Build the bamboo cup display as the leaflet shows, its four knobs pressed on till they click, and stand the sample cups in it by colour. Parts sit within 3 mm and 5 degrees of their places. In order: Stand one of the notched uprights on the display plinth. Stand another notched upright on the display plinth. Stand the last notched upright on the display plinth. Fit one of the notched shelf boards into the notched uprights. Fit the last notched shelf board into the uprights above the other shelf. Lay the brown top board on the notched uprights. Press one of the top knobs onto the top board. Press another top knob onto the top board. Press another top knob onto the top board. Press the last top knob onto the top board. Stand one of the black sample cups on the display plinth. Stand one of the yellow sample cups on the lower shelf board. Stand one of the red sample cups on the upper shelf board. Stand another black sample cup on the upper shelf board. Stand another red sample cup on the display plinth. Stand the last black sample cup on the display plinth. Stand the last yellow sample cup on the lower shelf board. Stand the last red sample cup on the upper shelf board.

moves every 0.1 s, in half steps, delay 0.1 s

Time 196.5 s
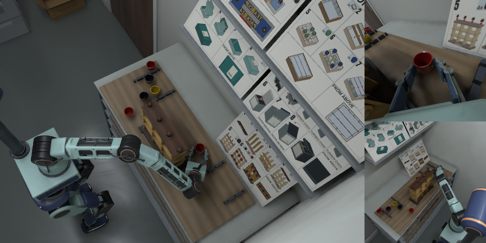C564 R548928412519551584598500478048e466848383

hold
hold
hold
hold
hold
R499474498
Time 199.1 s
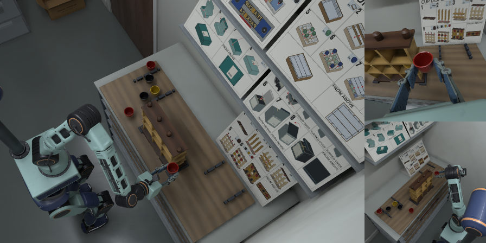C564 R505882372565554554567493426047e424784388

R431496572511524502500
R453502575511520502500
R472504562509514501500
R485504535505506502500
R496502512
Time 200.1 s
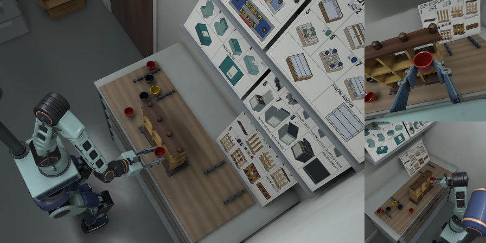C564 R496882390573550547554500416047e406775391

R533504520498500501500
R530504517
R525504514
R516506509
R505508502499500498510
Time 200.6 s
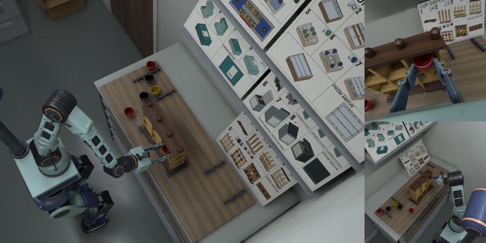C564 R503884395572551546554500416047e410778395

R500504500499500498505
R500500500500500500500
hold
R499500498
R488500492
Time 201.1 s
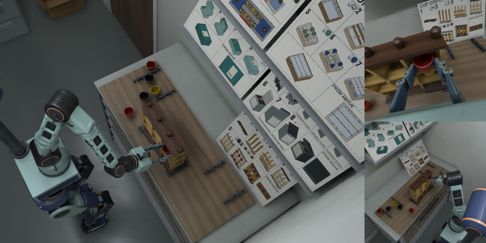C564 R503884395573551546554499416052e411778395

R475500484
R470500481
R472500483
R486502490
R497504497
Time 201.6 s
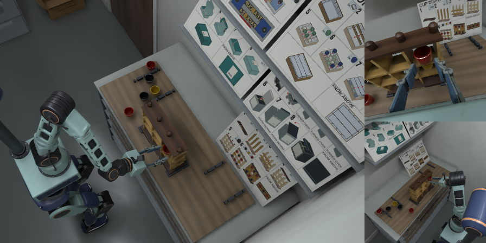C564 R497884390573551546554499416052e408777392

hold
R500500500
R498500501500500500478
R500500500
hold
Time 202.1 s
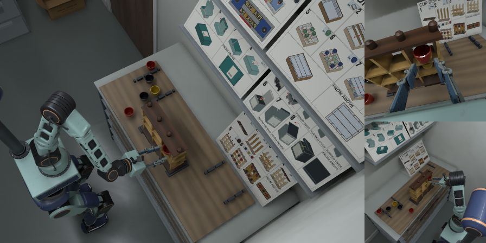C564 R497885391573551546554499416040e409777392

hold
hold
R509500507
R519500512
R523500515
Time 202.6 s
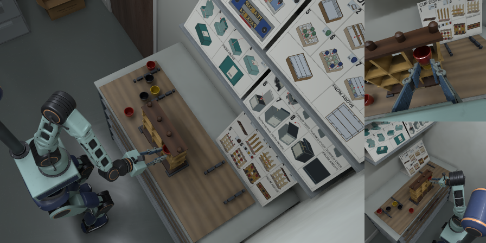C564 R499885392573551546554499416030e410777393

R523500515
R523500515
R520500514
R514500510
hold
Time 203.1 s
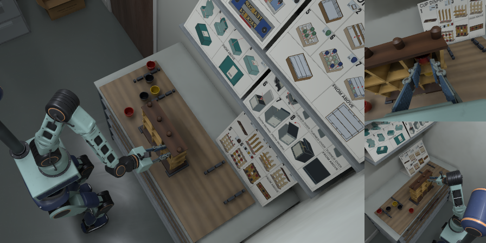C564 R505885396572551546554499416030e412778395

hold
hold
hold
R477498485
R455496472
R445488467499500503500
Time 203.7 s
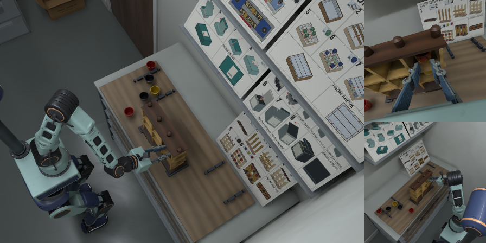C564 R501885393573551546554499416030e411778394

R446486469495500508500
R455490476488500519500
R465496481483498530500
R472504483480500533500
R477508483478500534500
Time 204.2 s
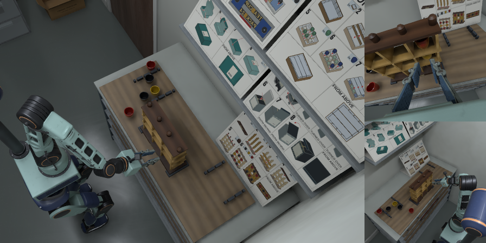C564 R488882386561569539554500416030e389771383

R474506482481500530500
R471506479483500523500
R480504486490500514500
R494502496496500506500
hold
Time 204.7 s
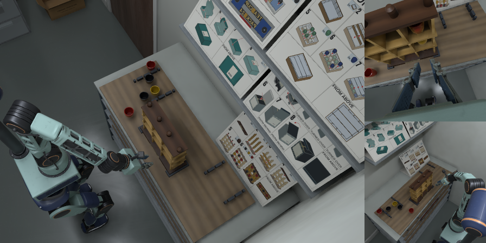C564 R483883382548582530554499416030e383770380

hold
R498500501
B500502500
B499505500
B498508500
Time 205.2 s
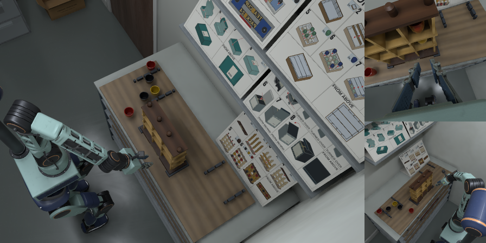C564 R483883382548582530554499416030e383770380

B498511500
B498514500
B497518500
B496521500
B495523500
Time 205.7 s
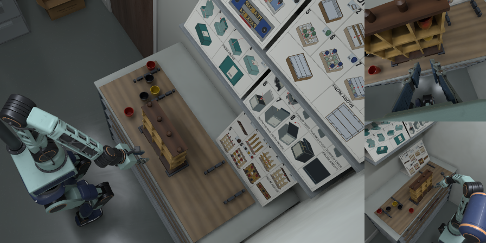C564 R477883389548582530554499416030e377770387

B495526500
B495528500
B495530500
B494532500
B494534501
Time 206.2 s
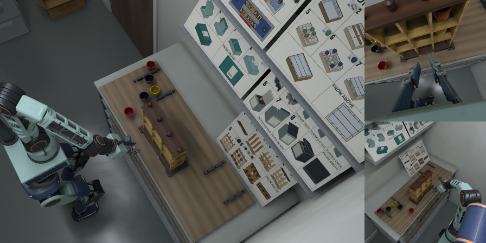C564 R466883401548583530554499416030e365770398

B493536501
B493537500
B493538500
B493538500
B493539500
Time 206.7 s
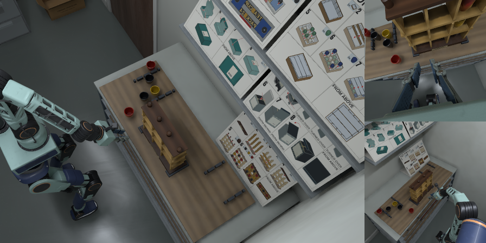C564 R451883416548582530554499416030e351770413

B493538500
B493537500
B493538500
B493537500
B494536500
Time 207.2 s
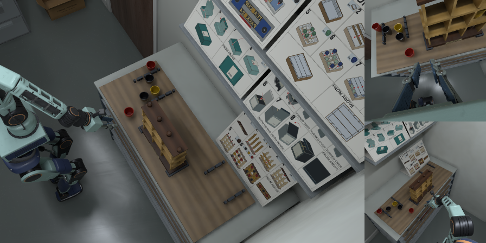C564 R437883430548582530554499416030e339770426

B494534500
B494532500
B494530501
B495529501
B495527500
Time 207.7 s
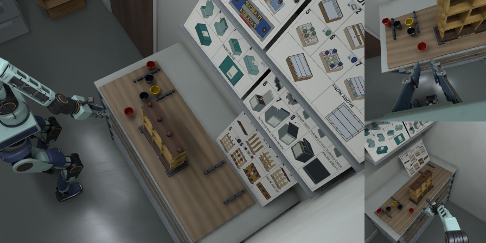C564 R424883445548582530554499416030e324770442

B496524500
B496521500
B497518500
B497515500
B498512500
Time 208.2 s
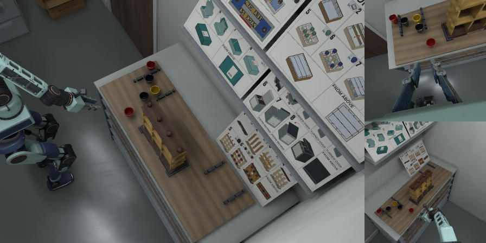C564 R416883453548582530554499416030e316770450

B498509500
B499505500
hold
hold
R519510510500500500538
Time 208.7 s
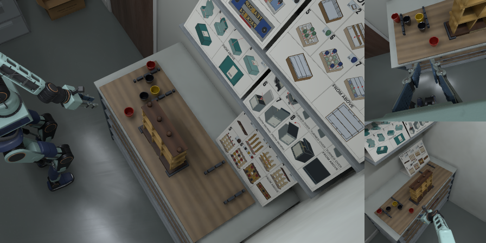C564 R414883455548582530554499416030e314770452

R537522525
R557532539502504495500
R567538543505510490500
R572540546507514485500
R576540549508518480500
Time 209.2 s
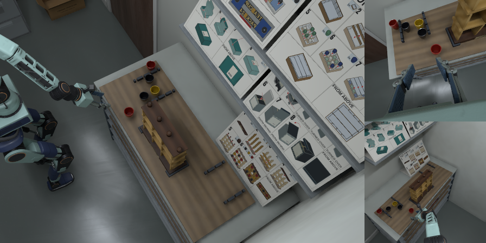C564 R429892465554579530549499413068e333775465

R576540544508518480500
R574540545508516482500
R577540546508516482500e569554577
R579538546506516483500
R577538546505512485500
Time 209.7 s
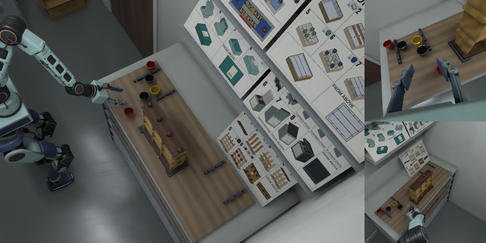C564 R450904478570567525535499406068e353788483

R574538543504510488500
R561532537503508490500
R548522531
R525510516
R508502504
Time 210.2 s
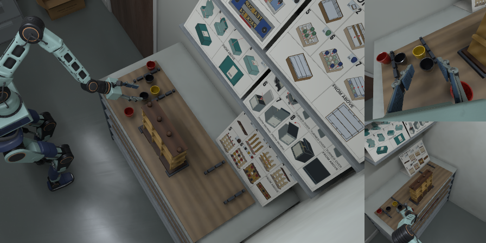C564 R465912487575562523530499405068e362800493

hold
hold
R504522499
R510544498
R515556501
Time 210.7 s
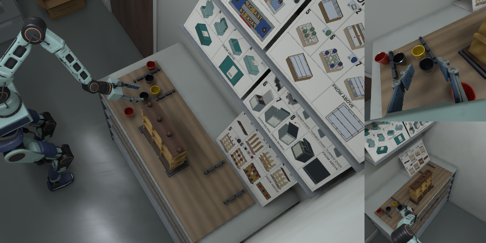C564 R466917487575562523530499405068e365804495

R517554505
R514544503
R510530503
R503514501
R500504500
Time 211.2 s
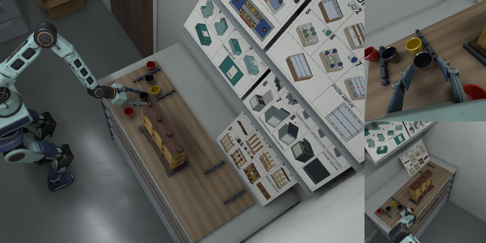C564 R469927487575562523530499405068e371813497

R500500500
R500500500500500500469
hold
hold
hold
hold
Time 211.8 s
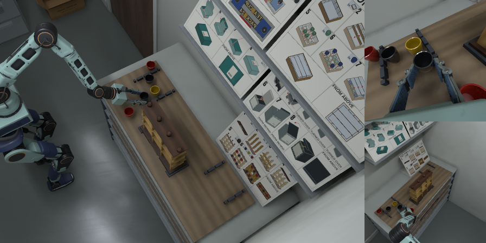C564 R469927487575562523530499405047e371813497

hold
hold
hold
R500474500
R499450496
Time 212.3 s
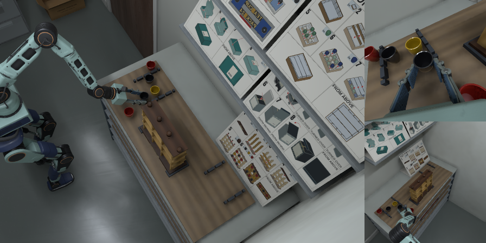C564 R469927487575562523530499405046e370811497

R483444483
R468450465
R457450446
R452450433
R455452423
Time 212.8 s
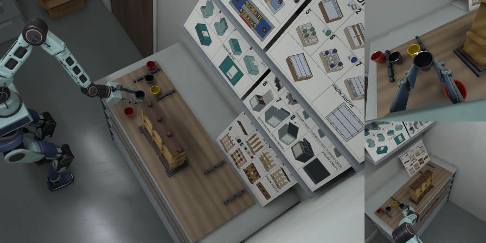C564 R461912478575562523530499405046e362796488

R461452418e474456448
R471454417e478462446
R481454415501498502500e483468442
R494454408501496502500e491478441
R504454407500492500500e503488445
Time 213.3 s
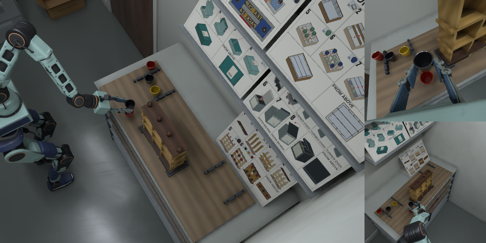C564 R453900458575562523530499405046e357788476

R515458409500490500500e515500450
R524462410500488500500e528512454
R535466410500488500500
R543468414499490498500
R551474419499490498500
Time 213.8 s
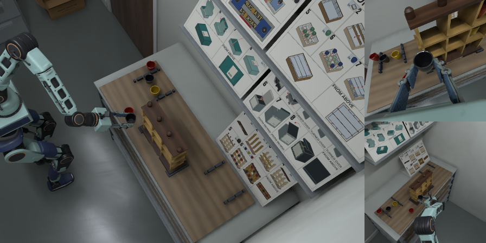C564 R459888430571562532541500409046e364791459

R559476423499488498500
R564478425499486498500
R566482431499488498500e553564442
R557488447499490498500e544560452
R547494466501494497500
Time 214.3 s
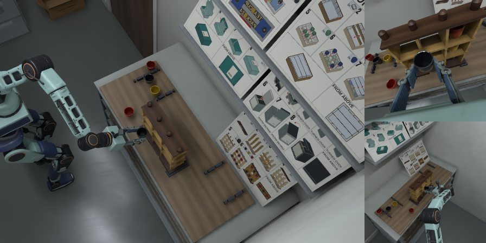C564 R476882410566563540552500415046e378806444

R525496482
R509496495
hold
hold
R516502509
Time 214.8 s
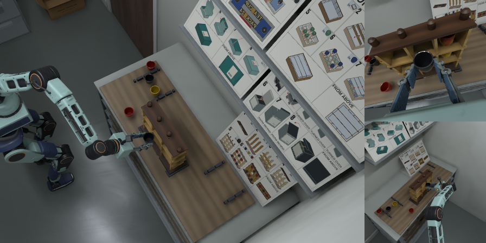C564 R480881407567562542553500415046e380809441

R530502519
R536504523
R535502521497500499500
R533502520
R528504517
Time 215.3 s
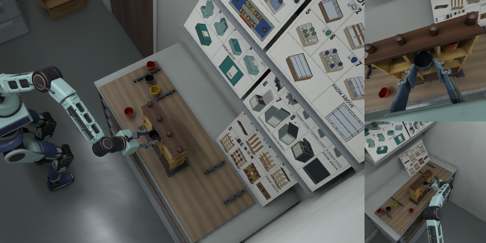C564 R489882411566562541554499416046e383813442

R517506511
R506508504501500497510
R501506502502500499505
R499502498500502500500
hold
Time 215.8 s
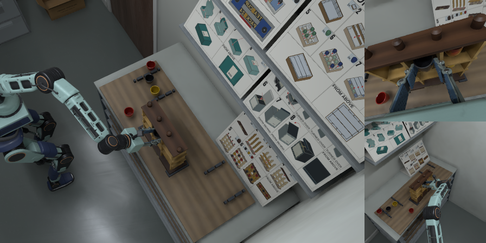C564 R492883414567562542553499416051e384814443

R497500499
R489500493
R478498487
R472498483
R475500484
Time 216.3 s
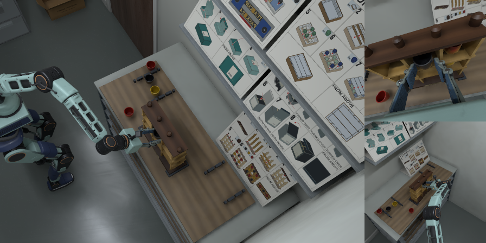C564 R489883412567562541553499415052e383813442

R485504488
R496504495
R500504500
Re504504505
R501500502500500500479
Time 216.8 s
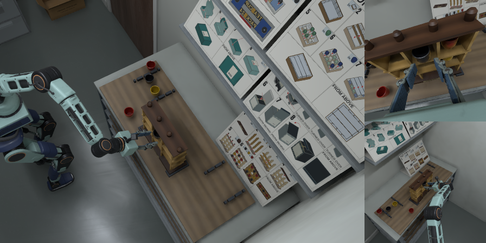C564 R486884409567562541553499415052e382812442

hold
hold
hold
hold
R508500505
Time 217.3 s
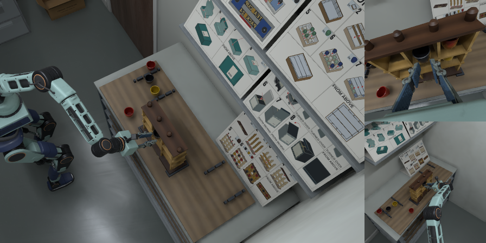C564 R486884410567562541553499415031e382812442

R517500511
R523502515
R523500515
R523500515
R520500514
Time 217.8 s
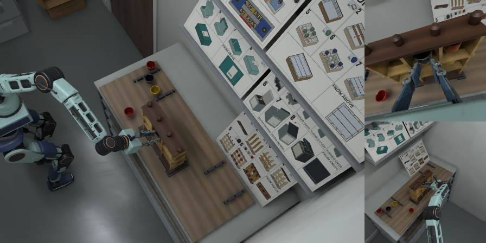C564 R491884413567562541553499415031e384814443

R512500508
hold
hold
R502500499
R503500501
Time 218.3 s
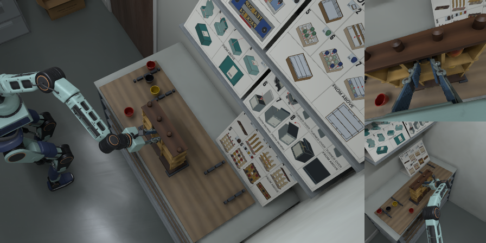C564 R493884414567562541553499415031e384815443

hold
R497500499
R481498488
R461496476500498500538
R448490470502496499500e486482492
R442488475502492499500
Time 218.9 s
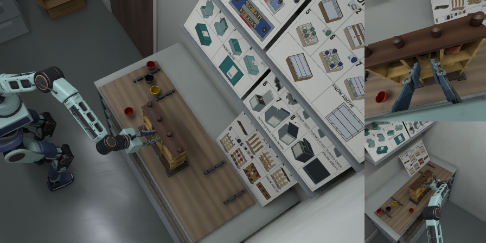C564 R487883411567561542554499416037e382812442

R437496496506482498500
R433508516509472495500
R431522532511468494500
R429530543511466494500
R428536554509466495500
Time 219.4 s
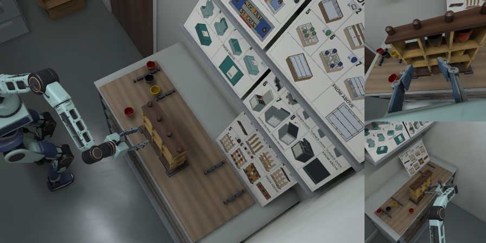C564 R469885414559555558570501428069e379810436

R430542560509466495500e509514497
R439546565511468494500e515524501
R449552570511468496500
R459552575509468497500
R469556578509468495500
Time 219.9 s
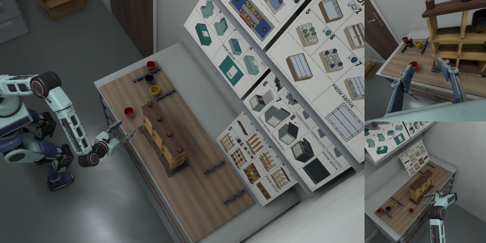C564 R453897431542546578588501452069e383815436

R485558580509468495500
R501554577509470495500
R512546566505478496500
R517534551504486499500
R511520530502492499500
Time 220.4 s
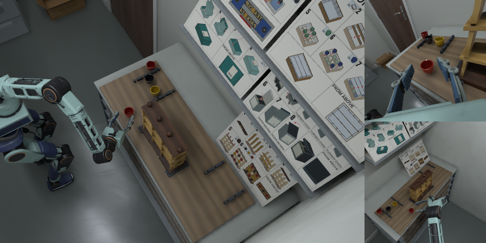C564 R451911451522539589597499476069e390828438

hold
hold
hold
R503520508e507514508
R504542516502502499500e514530508
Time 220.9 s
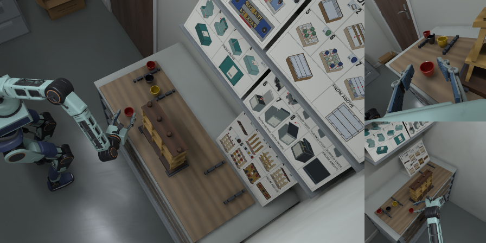C564 R452913454520539590598499478069e391830439

R504556522
R505556524
R505546519
R503532514
R502514506
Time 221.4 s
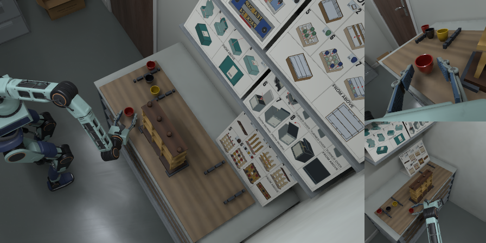C564 R454927459521538590597499478069e393839439

hold
hold
R500500500500500500469
hold
hold
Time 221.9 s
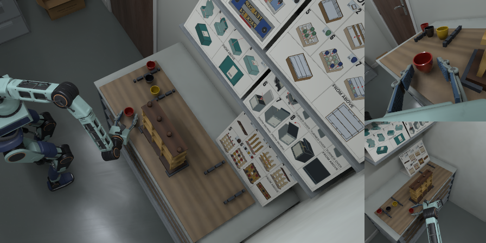C564 R454928460521538590597499478062e394839439

hold
hold
hold
hold
hold
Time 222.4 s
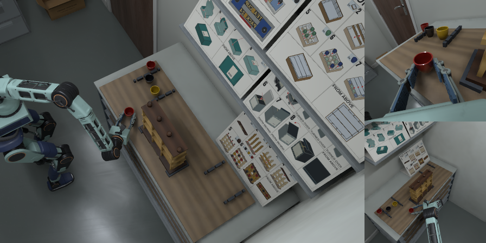C564 R454928460521538590597499478045e394839439

R500476500
R499452496
R491446480498506501500
R482454458500516500500e483452494
R485462431502524499500e480460482
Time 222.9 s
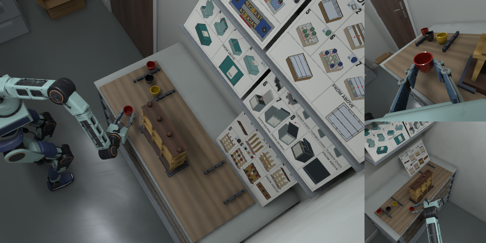C564 R452918455527538588596499471045e390829440

R495472412502530499500e482472468
R514484405501532502500e486486462
R529492404501532502500e490498461
R541500410500532500500e493508464
R551506413499532498500e496516467
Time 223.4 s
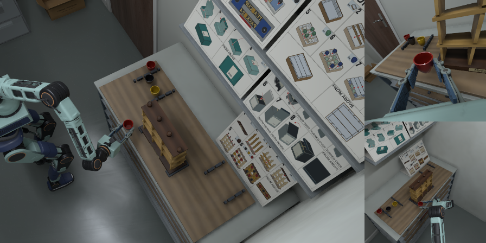C564 R457914430551538577583500445045e387826430

R558510419499532498500e499518473
R564514425500534500500e501520478
R569518434500536500500e503522486
R571522444499534498500
R564522459497530499500
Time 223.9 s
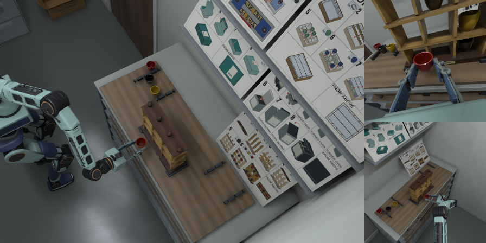C564 R474918410572537558563500422045e387833424

R550518473498526501500
R528510490500516500500
hold
hold
hold
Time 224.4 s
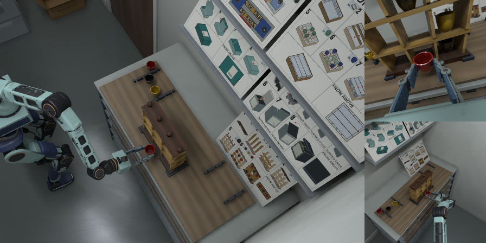C564 R481920406579537549553500415045e388834424

hold
hold
R514502510
R530504519
R536504523
R534504522498500501500
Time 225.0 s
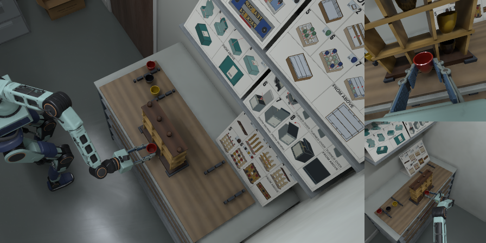C564 R485921409578537549553500415045e389836426

R529506521
R526506518
R516506509e508514510
R505508502500500500510
R501506502500500500504
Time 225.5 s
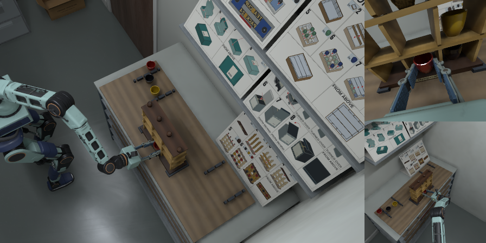C564 R491922413578538549554499416046e391839428

hold
hold
R499500498
R488500492
R477500483
